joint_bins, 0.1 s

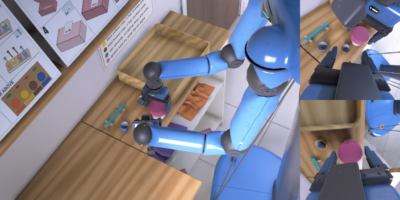R joints -26 15 86 0 -101 130, 484 -18 60, 0 0 -100, -97 24 0, 88. L joints 3 5 92 45 -88 -79, 499 80 84, 14 -70 -70, -98 -20 0, 78. Torso joints 756. Base. Camera 139 1037 1554, 20 -57 -79, -97 -21 -10

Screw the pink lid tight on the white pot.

128 128 128 128 128 128 240 128 128 128 128 128 128 212 128 128 128 128
